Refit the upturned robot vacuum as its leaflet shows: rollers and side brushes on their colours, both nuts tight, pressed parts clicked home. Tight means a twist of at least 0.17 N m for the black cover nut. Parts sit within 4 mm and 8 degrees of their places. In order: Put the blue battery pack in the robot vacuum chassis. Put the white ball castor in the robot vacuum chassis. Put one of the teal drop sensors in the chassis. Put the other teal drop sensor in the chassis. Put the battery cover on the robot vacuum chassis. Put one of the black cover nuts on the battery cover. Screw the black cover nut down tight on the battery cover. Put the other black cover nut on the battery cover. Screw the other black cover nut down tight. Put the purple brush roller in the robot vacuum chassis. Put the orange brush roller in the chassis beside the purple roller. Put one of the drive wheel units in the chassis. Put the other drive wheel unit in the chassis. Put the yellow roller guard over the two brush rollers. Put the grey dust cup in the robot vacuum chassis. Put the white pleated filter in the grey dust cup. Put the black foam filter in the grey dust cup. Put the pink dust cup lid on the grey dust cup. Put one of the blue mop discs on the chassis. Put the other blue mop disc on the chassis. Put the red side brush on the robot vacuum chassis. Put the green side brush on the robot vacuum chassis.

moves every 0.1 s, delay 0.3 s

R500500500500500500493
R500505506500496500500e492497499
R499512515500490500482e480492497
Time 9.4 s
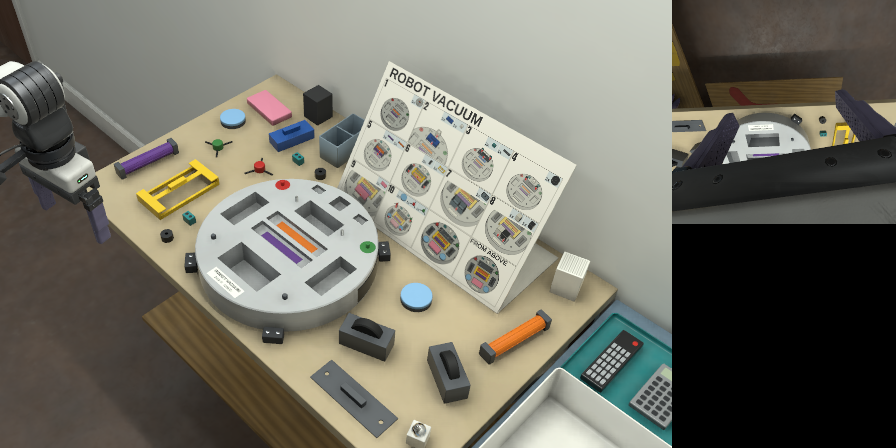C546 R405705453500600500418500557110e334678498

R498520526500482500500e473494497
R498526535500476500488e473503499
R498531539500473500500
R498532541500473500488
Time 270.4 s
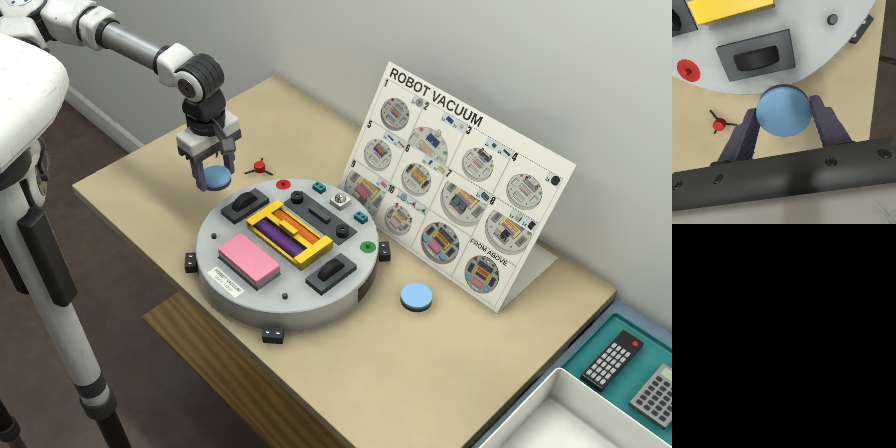C546 R445748520500600501430501429057e365682562

R500523479
R500522491
R500515498
hold
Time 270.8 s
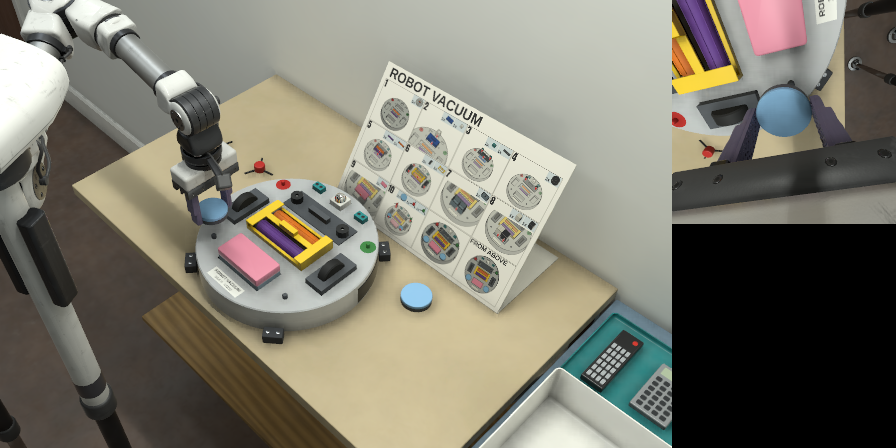C546 R445751501500600500429500429057e380679561

R500501500
hold
hold
R500501500
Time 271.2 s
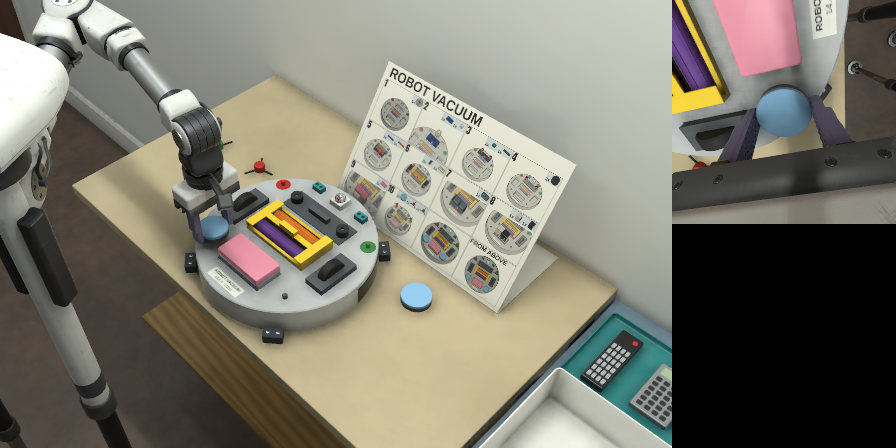C546 R445757498500600500429500429057e383682562

R500502499500501501500
R500504499
R500505500
R500506500
R500506500
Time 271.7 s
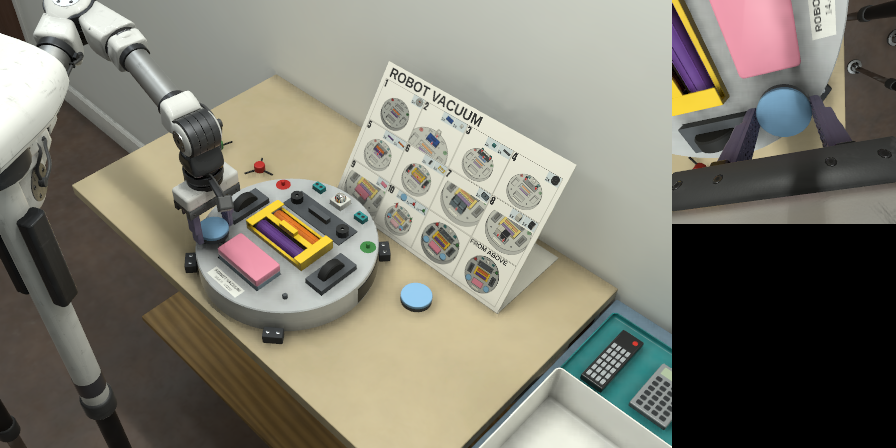C546 R445758498499600500429499430057e384682562

R500506500
R500505500
R500508500
R500510500500500500500
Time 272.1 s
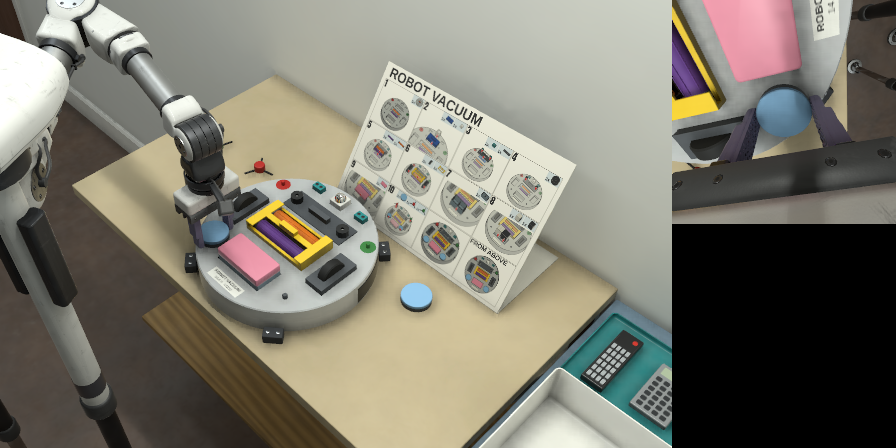C546 R445760498499600500429499430057e385683562

R500512500
R501500500
hold
hold
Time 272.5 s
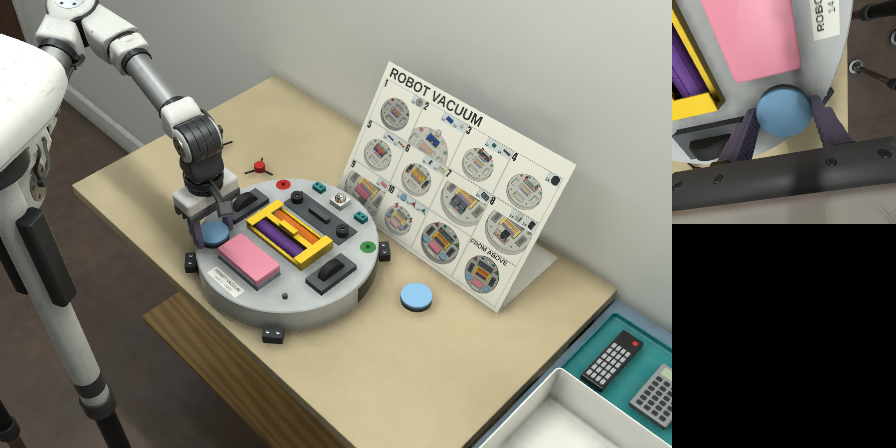C546 R445761498500600500429500430057e385683562

hold
hold
hold
R501498500
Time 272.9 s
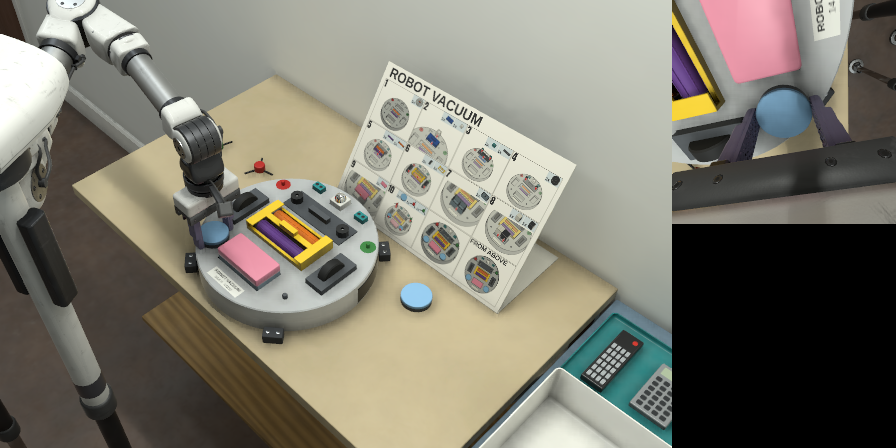C546 R445761498500600500429500430057e385683562

R501497500
hold
hold
R501499500
R501500500500500500510
R501501500500500500506
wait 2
R499497500
R499486500
R502474499
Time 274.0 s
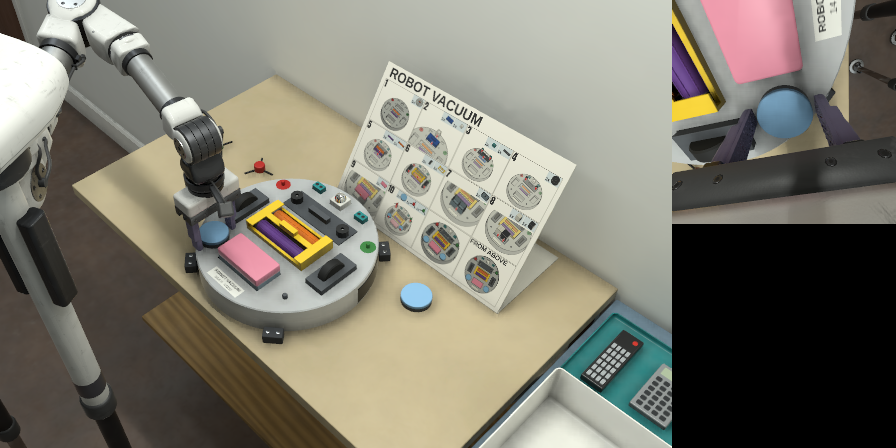C546 R445761498500600500429500430067e385683562

R512467496
R524467493500500501504
R539480489
R550494486500500500506
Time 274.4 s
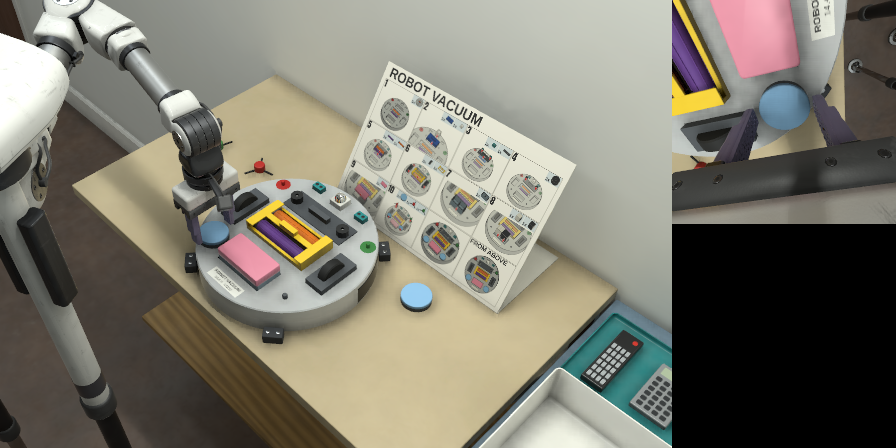C546 R446755498500600500429500430063e384681561

R554500485
R555501485500499499503
R555501485
R555501485500500499500
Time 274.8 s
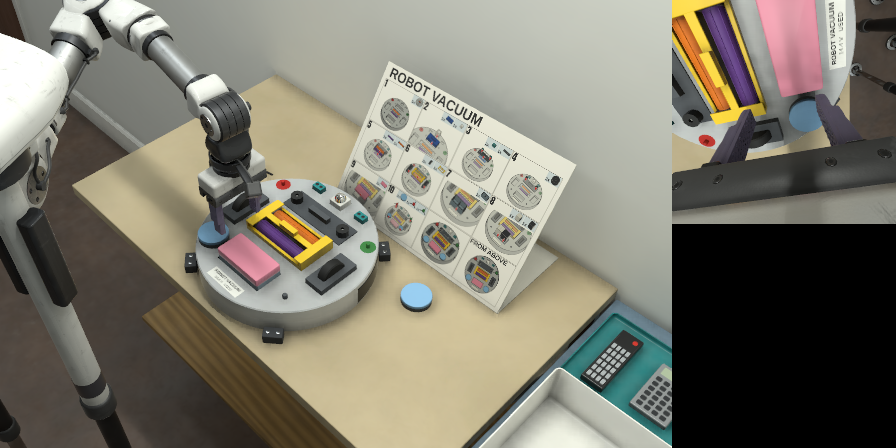C546 R461746494499600500429499430069e399677557

R555501485
R555501485500500499504
R555502484
R554503485
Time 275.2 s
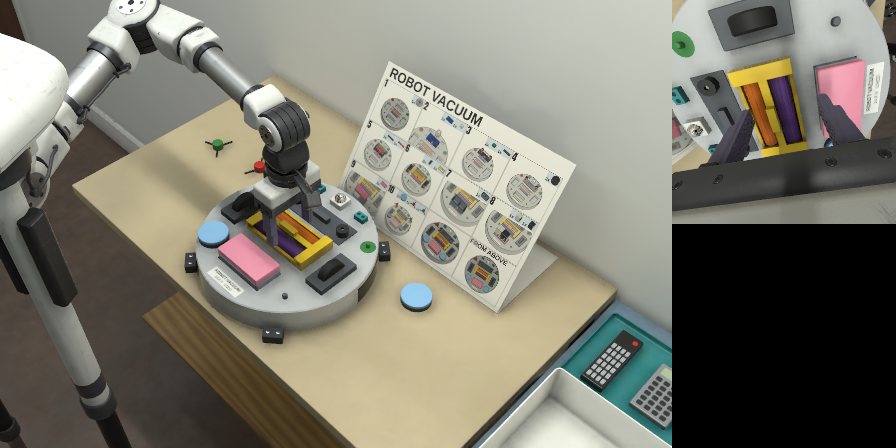C546 R485747488499600500429499430072e419678548

R554506485
R554510486
R551518487
R547526488500500498503
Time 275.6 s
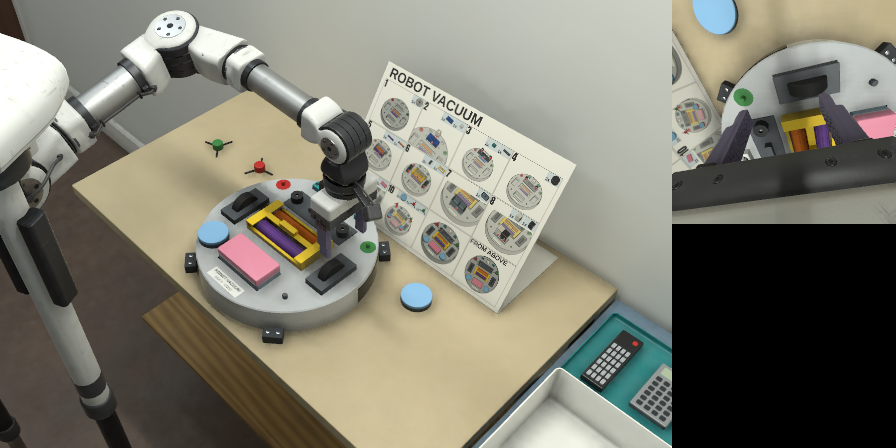C546 R508747481499600500429499429076e437682535

R540531489
R531532492
R519528496
R509522499
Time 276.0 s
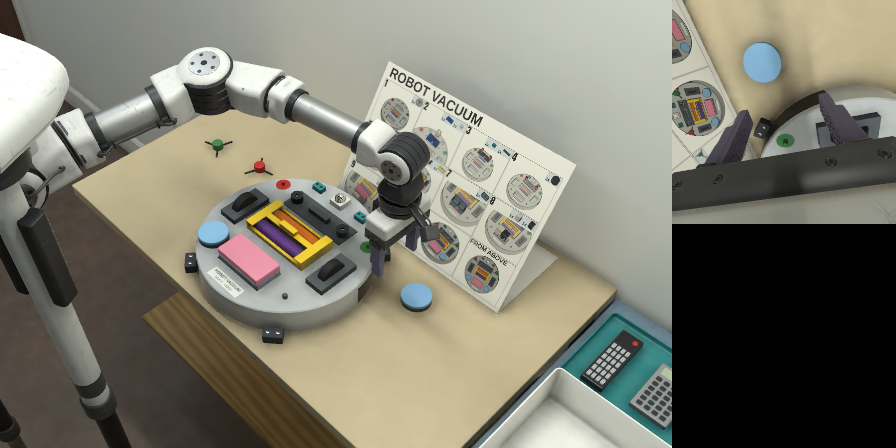C546 R530754476499600499429499429076e451690518

R503513501
hold
hold
hold
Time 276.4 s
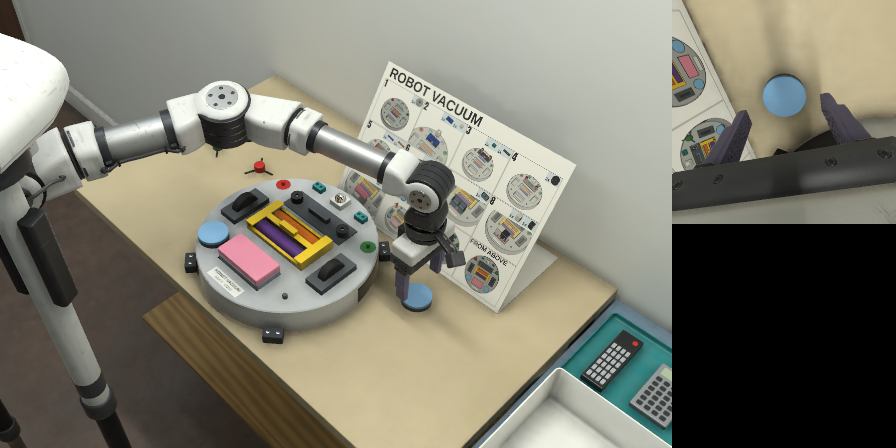C546 R539766473500600500429499429079e456698508

R500506500500503500500
R499513500500506500500
R498517501500505500500
R499516501
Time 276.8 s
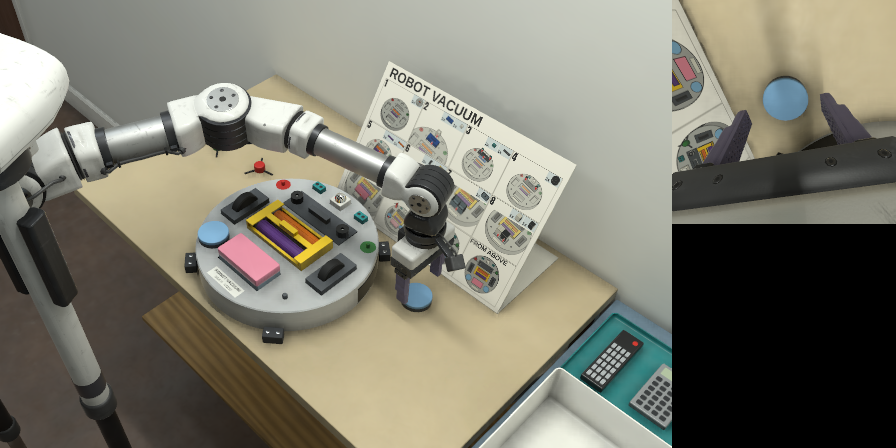C546 R539767473500600500429500429079e456699508

R500514500500501500500
R500510499
R500505500
hold
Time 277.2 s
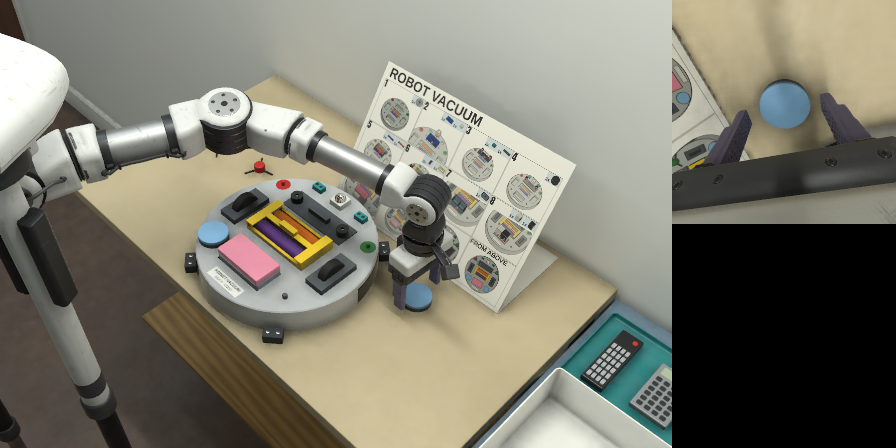C546 R539773474500600500425500434079e456702509

hold
R500500500500500500467
hold
hold
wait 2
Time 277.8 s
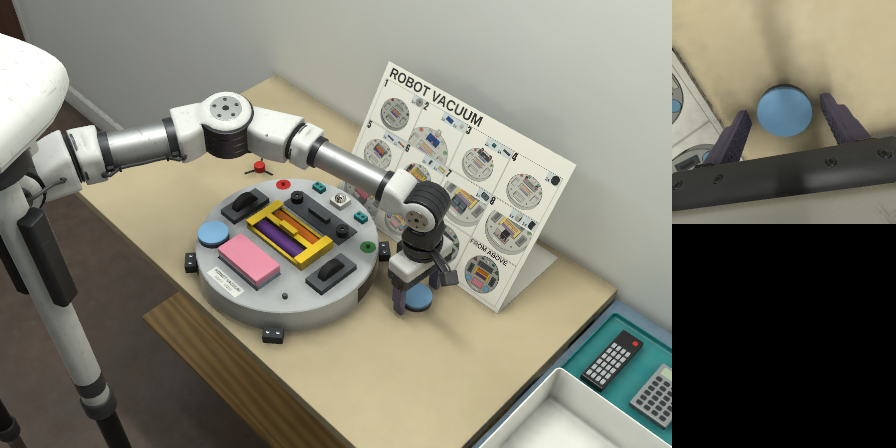C546 R539776474500600500425500434079e457703509

hold
R500498500
R500489500
R499477500
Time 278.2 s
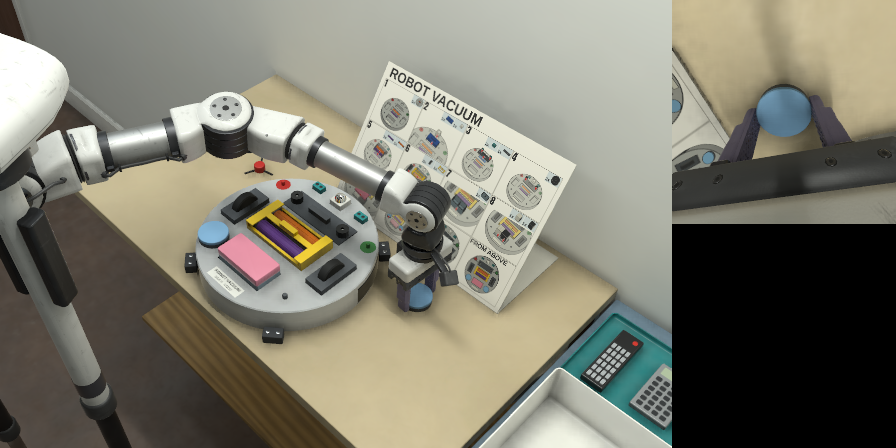C546 R539776474500600500425500434056e457703509

R495464499
R488457498
R476460496500499501500
R464468494
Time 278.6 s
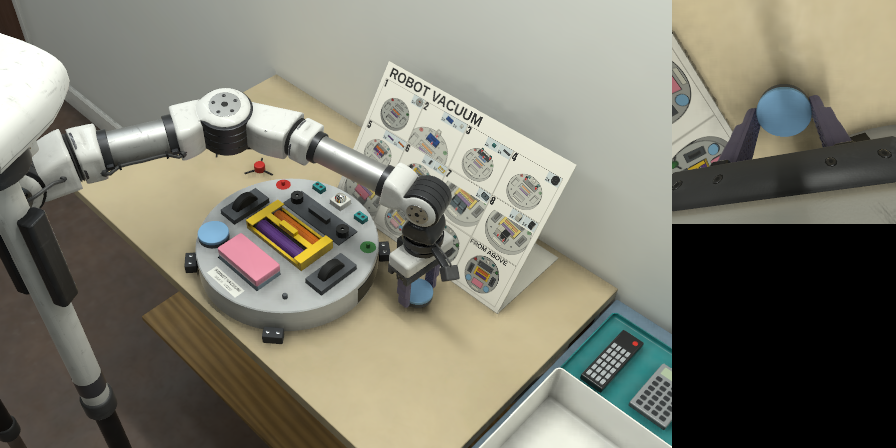C546 R539771474500600500425500434056e456701509

R457475493500499500500
R454479492500498500500
R452486492500498501500
R451492491500498502500
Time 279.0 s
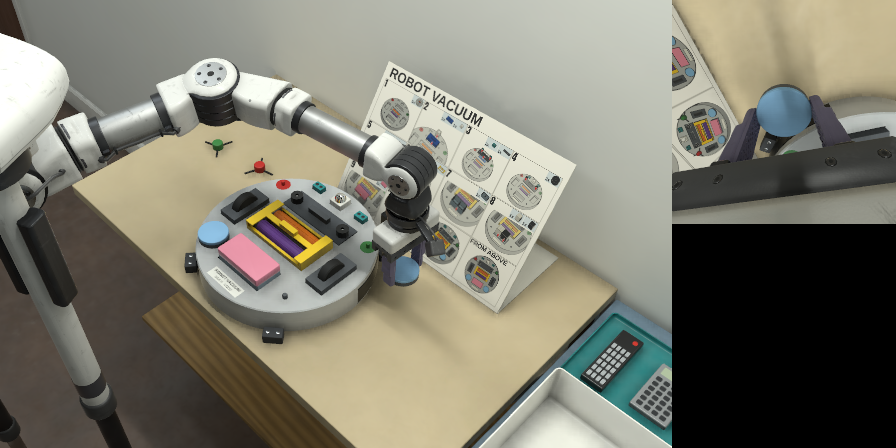C546 R529755472500600500425500434056e451690517

R450496491
R449498491500498501500
R449500492
R452503492499498501500
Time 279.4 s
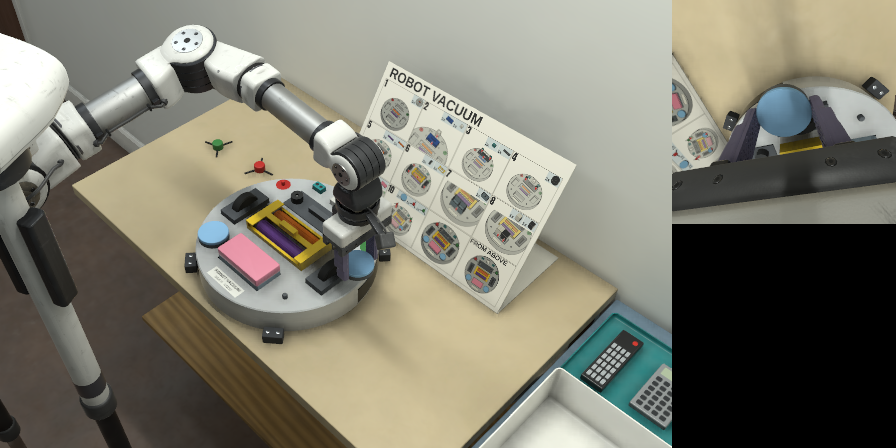C546 R509748468501600500427501432056e442682528

R463513493
R475523495
R488524497
R496519499500500500500
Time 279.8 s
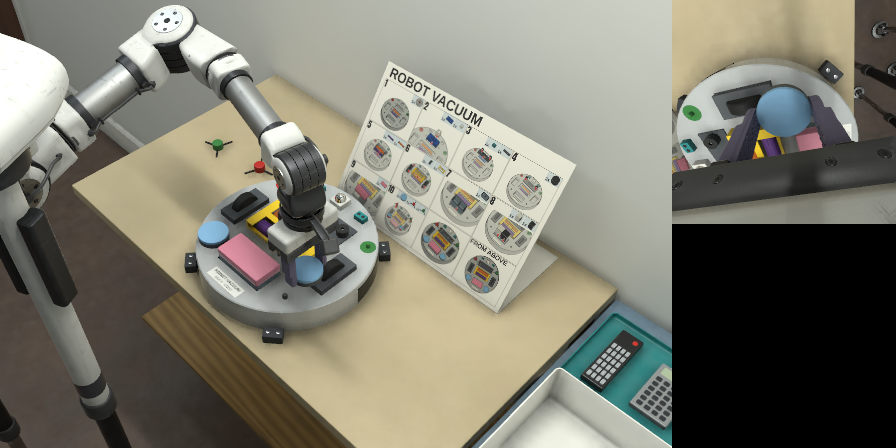C546 R487747464500600500429500430056e434678536

R499510500
R500503500
hold
hold
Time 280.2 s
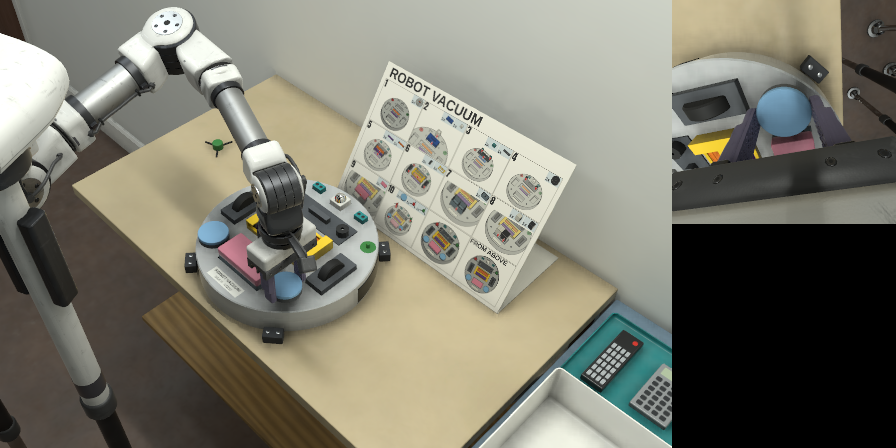C546 R481756463500600500429500429056e434681538

R500500500
R499502500
R498504500
R499506500
R500506500
R500506500
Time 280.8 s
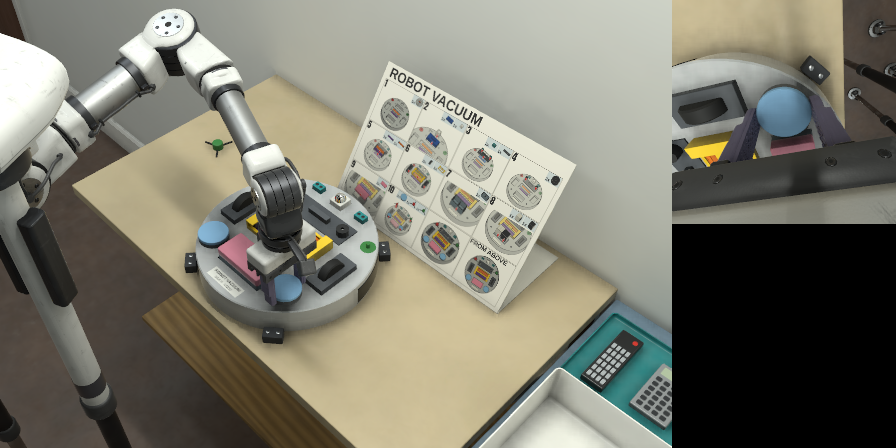C546 R480757463500600500429500429056e434682538

R500506500
R500506500
R500506500
R500508500
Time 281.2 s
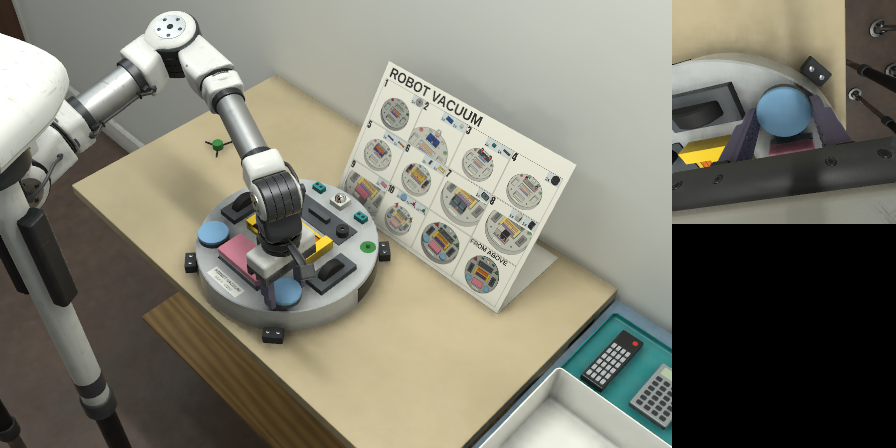C546 R480760463500600500429500429056e434683538

R500511500
R500513500
R501500500
hold
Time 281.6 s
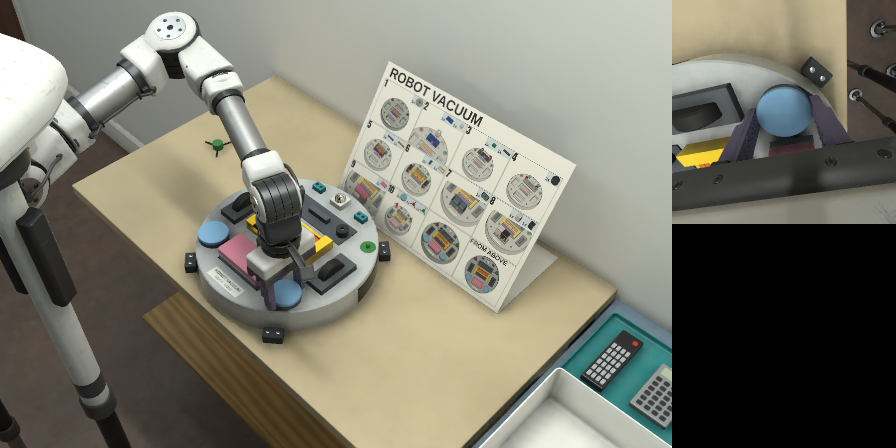C546 R480761463500600500429500429056e434683538

R500500500
hold
hold
hold
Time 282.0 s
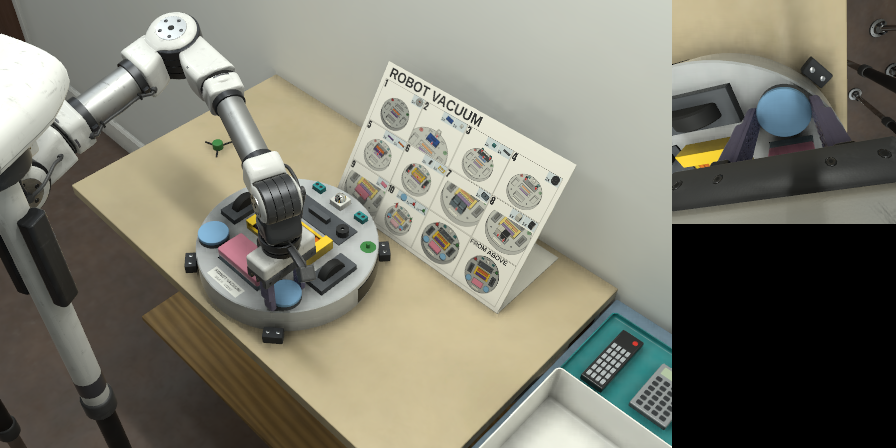C546 R480761463500600500429500429056e434683538

R500499500
R500498500499500500500
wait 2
R500499500
R500500500500500500510
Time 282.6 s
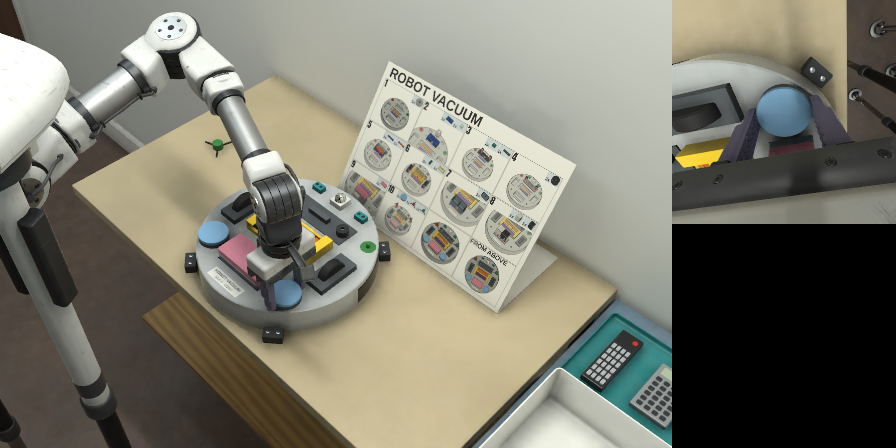C546 R480761463500600500429500429056e434683538

R500501500500500500507
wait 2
R500498500
R499488500
R499476502
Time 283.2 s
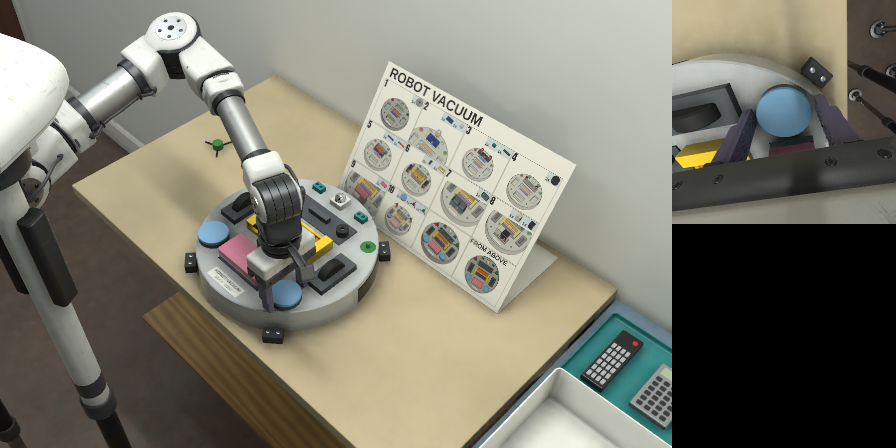C546 R480761463500600500429500429066e434683538

R498468510
R496468521500501500495
R493480535
R492493546
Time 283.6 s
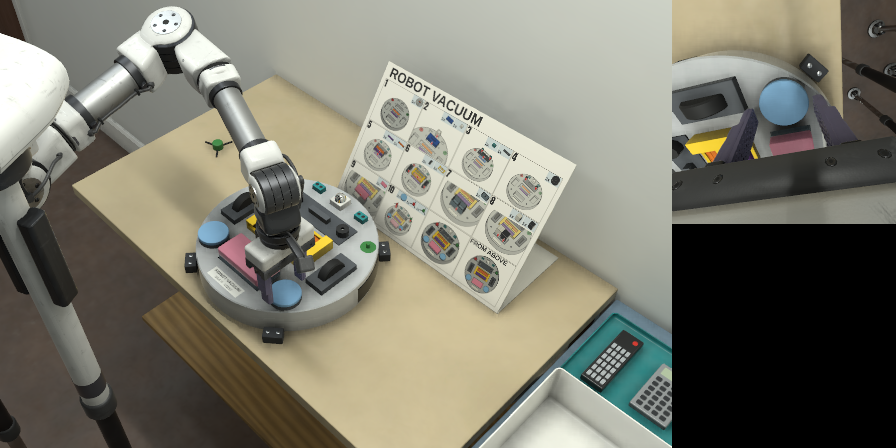C546 R480754463500600500429500430063e433681538

R491501552500501501500
R491502552500501501495
R491501552500501500500
R490500552500501500497
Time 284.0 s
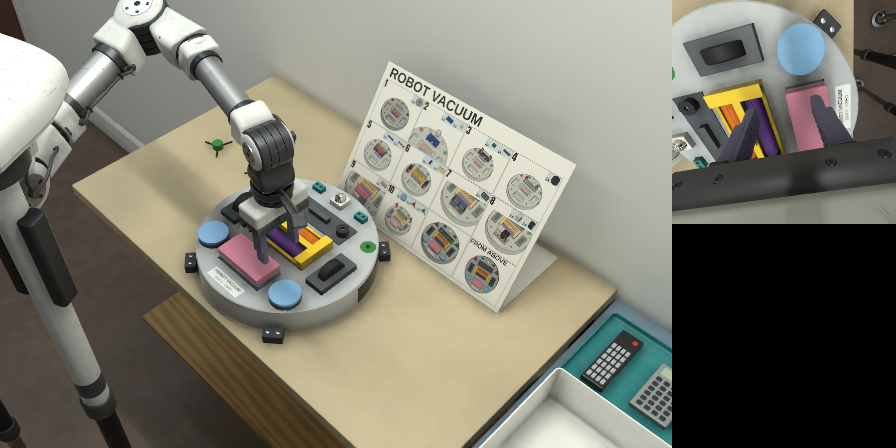C546 R477747480500600500428500430058e421677546

R490501552
R491501551501501501497
R491502551
R491502552501501500500
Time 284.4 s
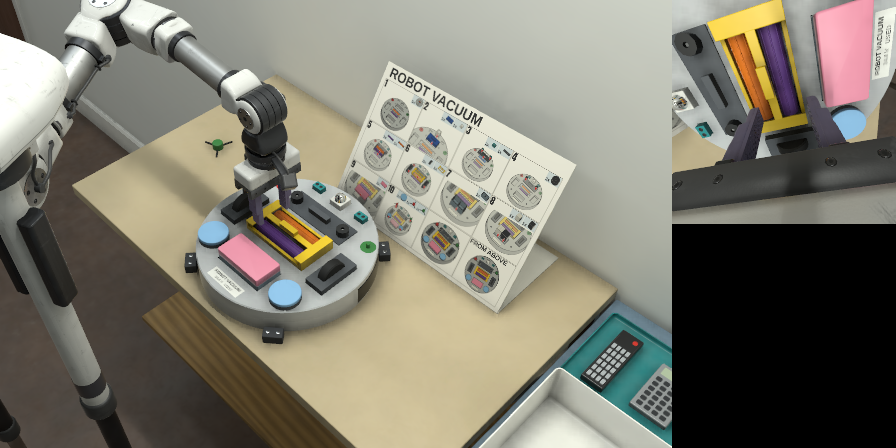C546 R472747502500600499427499431050e403679556

R491504552500501500500
R491506551500501500497
R491511550
R491514549501501500500
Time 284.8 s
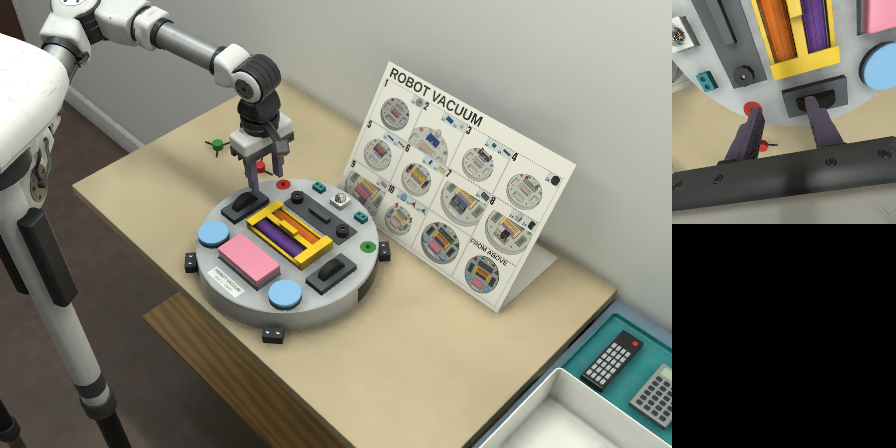C546 R468748524500600500426500433047e388681561

R491519548
R492523545500501500500
R493525538500501500500
R495525529
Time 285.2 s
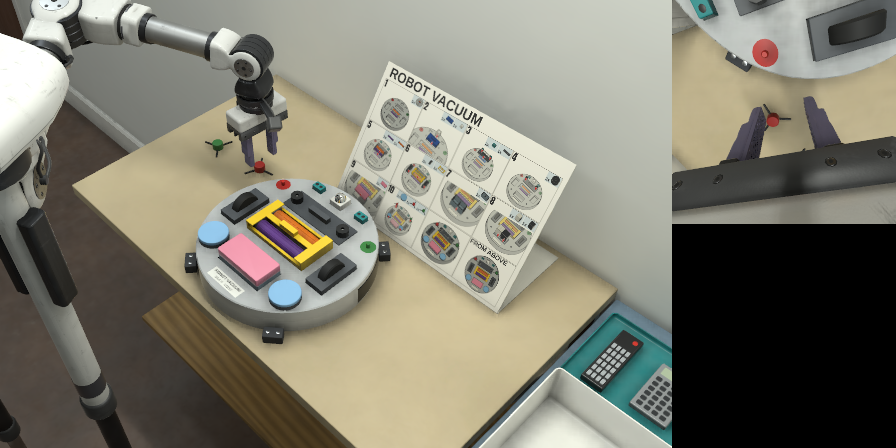C546 R464753546500600499425499434044e377686563

R496522518
R498517509
R500509503
hold
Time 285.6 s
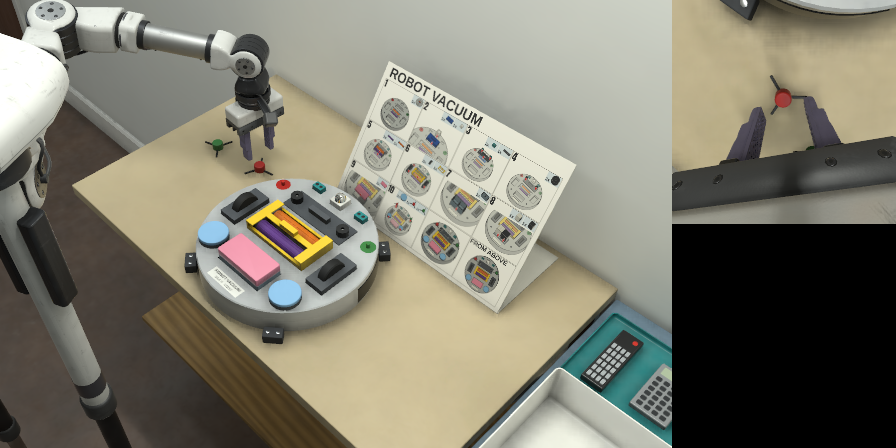C546 R461764561500600499425499434044e372692564

hold
hold
R500509498501500500500
R500518497
R500519498
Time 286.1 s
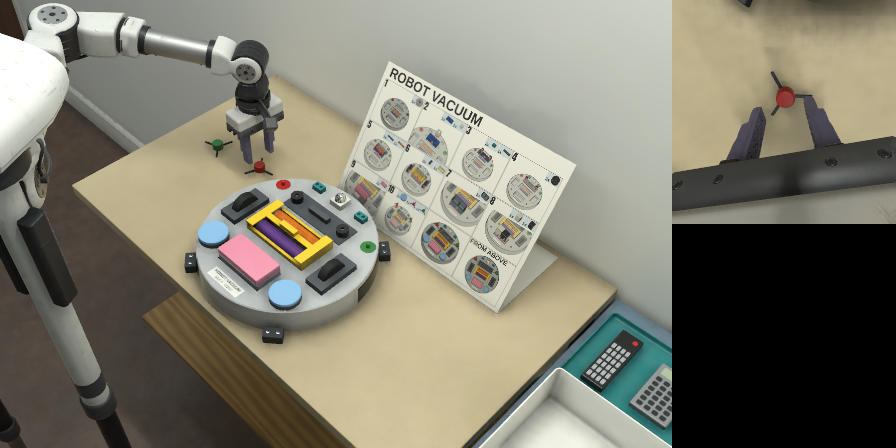C546 R460767562500600499424499434044e372694565

R500514500500500500467
R499508500
hold
hold
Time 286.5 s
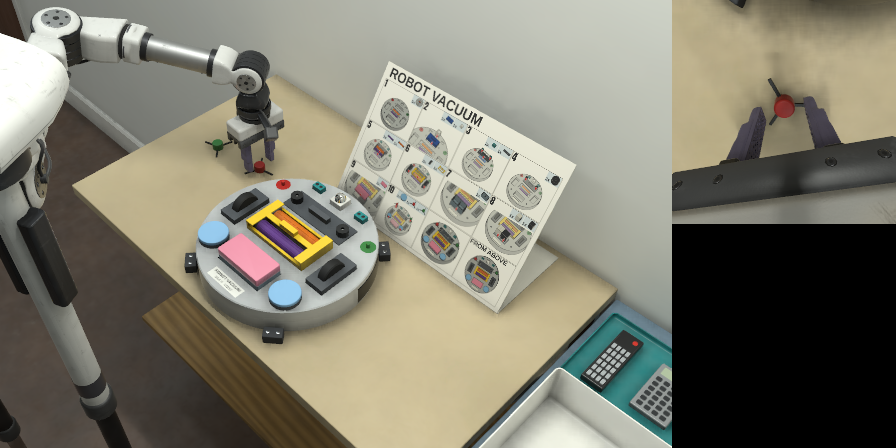C546 R461773561500600500424500434044e372697565

R500500500
hold
R500498500
R501488499500501500500
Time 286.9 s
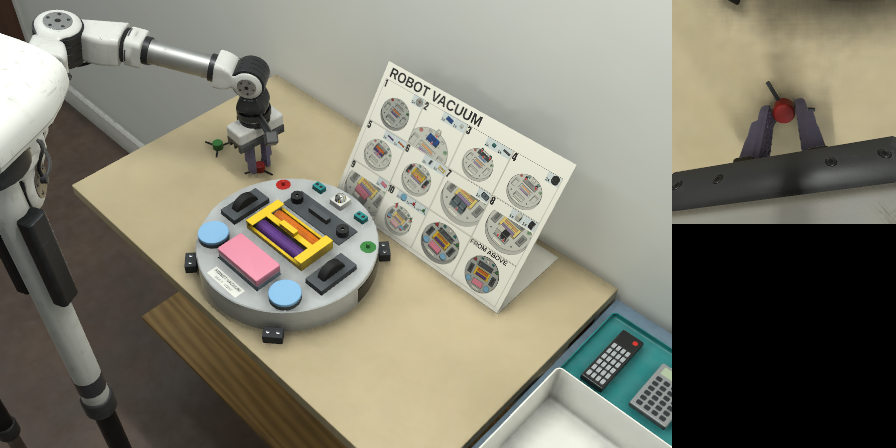C546 R460775561500600500425500434023e372698565

R502475496500503500500
R506464488500509500500
R511459480500515500500
R515463472500521500500
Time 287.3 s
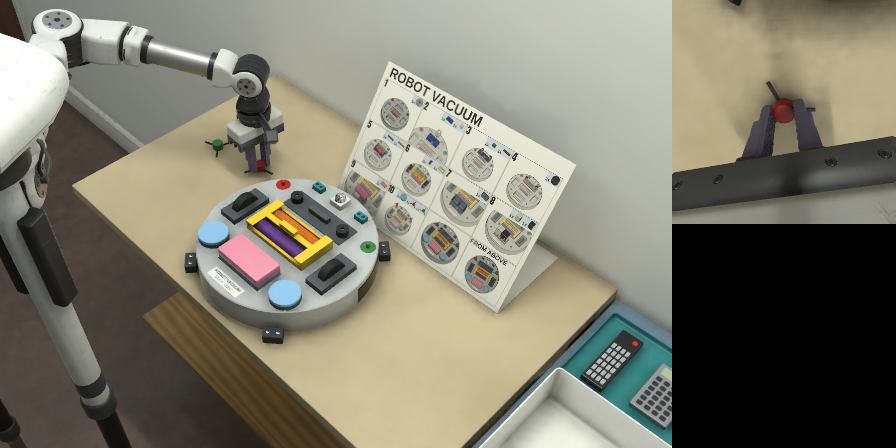C546 R460773561500600500424500435023e372697565

R518469467500525500500
R519479465500527501500
R519488465500527501500
R517499468500524500500
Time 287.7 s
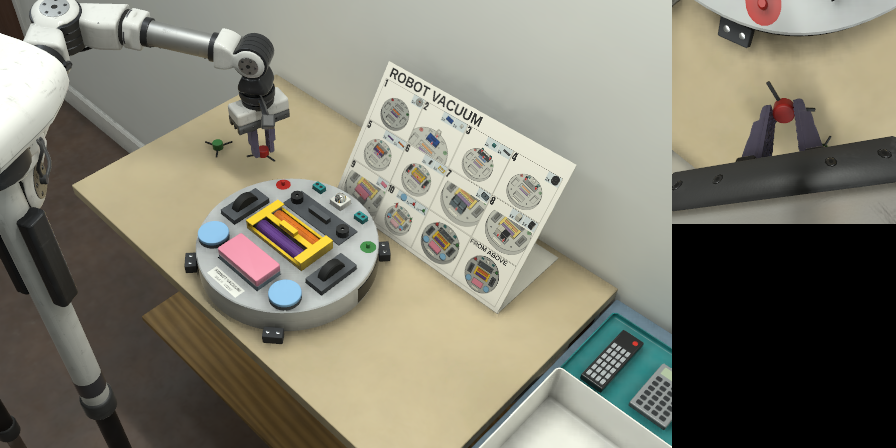C546 R465757553500600500412500452023e376689564

R514507474500519500500
R508513484500512500500
R504515493500506500500
R501510498
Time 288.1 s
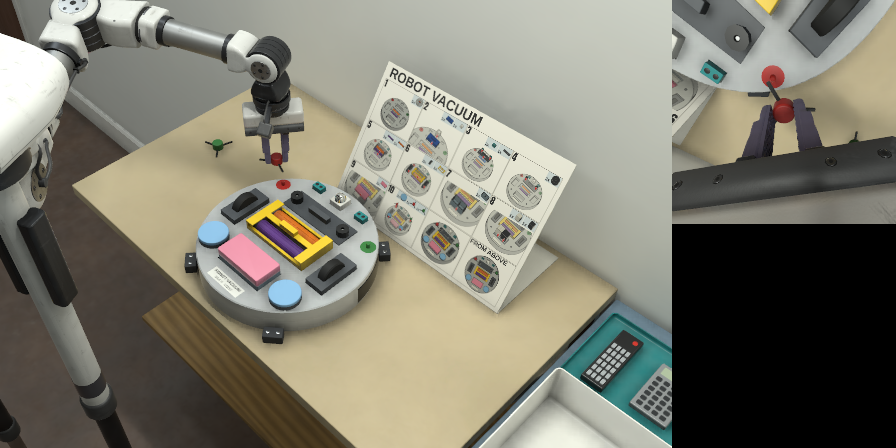C546 R473751539500600501401500489023e386687563

hold
hold
hold
R500502500
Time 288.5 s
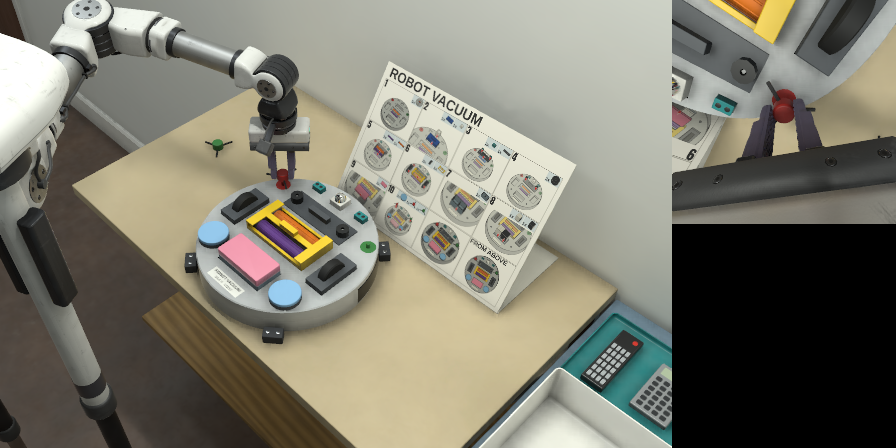C546 R475756534500600501400500501023e390690562

R500504500499499500500
R500505500
R500506501
R500506500
R500506500
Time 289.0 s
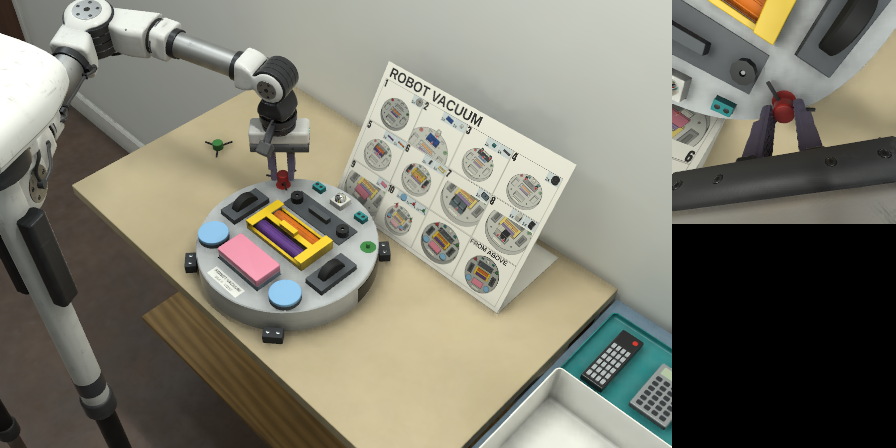C546 R475757534500600500400500500023e390690562

R500506500
R500506500
R500506500
R500509500
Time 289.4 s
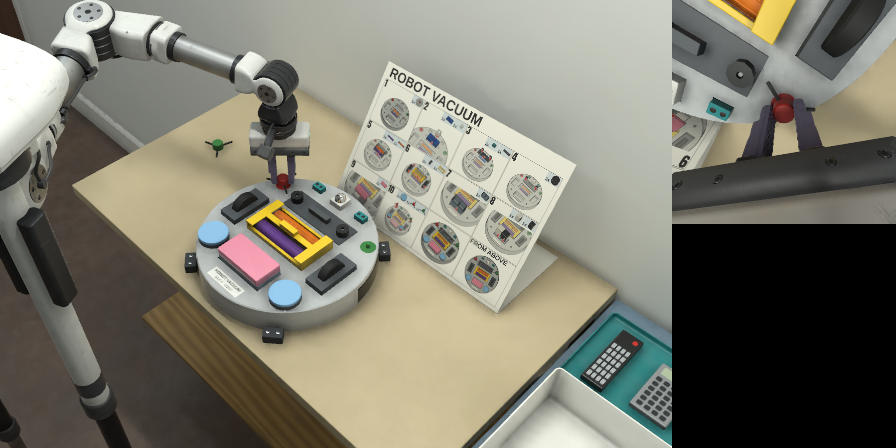C546 R475760534500600500400500500023e390692563

R500511500
R500513500
R500515501
R500501501
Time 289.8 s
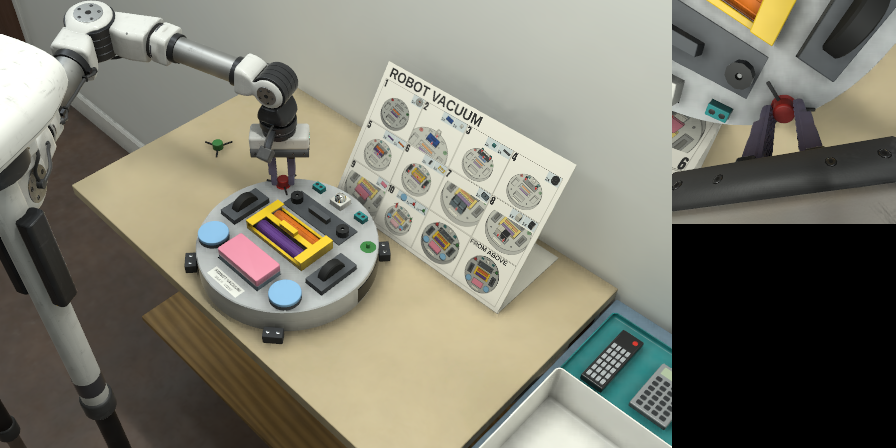C546 R475760534500600500400500500023e390692563

hold
hold
hold
hold
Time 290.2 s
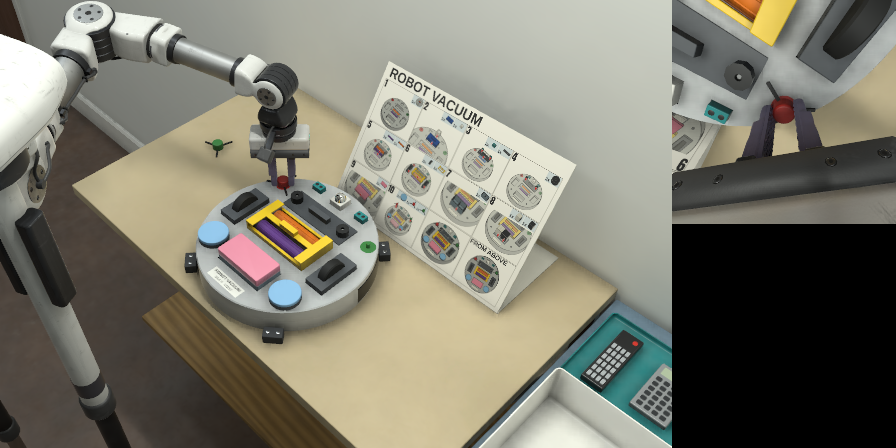C546 R475761534500600500400500500023e390692563

hold
R500499501
hold
R500498501
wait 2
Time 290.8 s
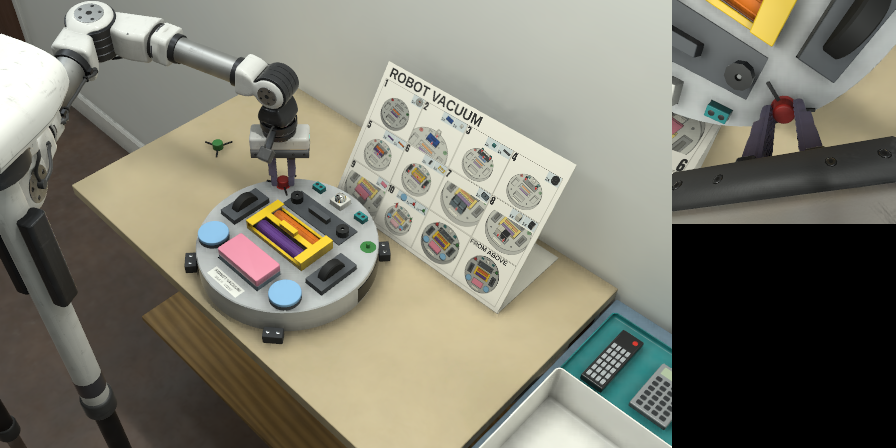C546 R475761534500600500400500500023e390692563

R500499501
R500500501500500500510
R500500501500500500506
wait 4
R500498500
R500489500
